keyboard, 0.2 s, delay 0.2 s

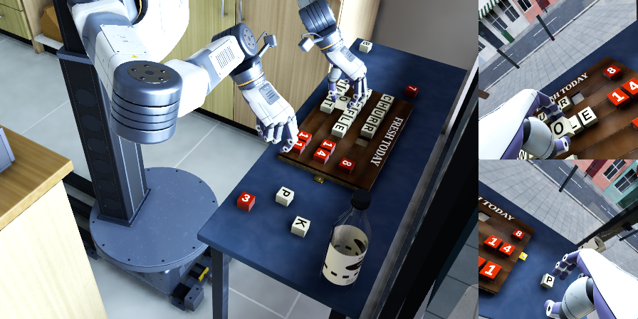R 93 694 787, 0 100 0, 78 0 -62, 42, tips 15 18 125, 24 75 125, 6 76 125, -10 40 66, -21 39 59. L 287 743 997, 1 100 -7, -86 5 51, 26, tips 15 -25 124, 23 -67 125, 7 -67 125, -10 -43 57, -22 -41 52. Base. Camera 1588, 2 69 72, 100 -3 0

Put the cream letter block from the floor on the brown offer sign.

L> d14 f8 s27 k1 x15
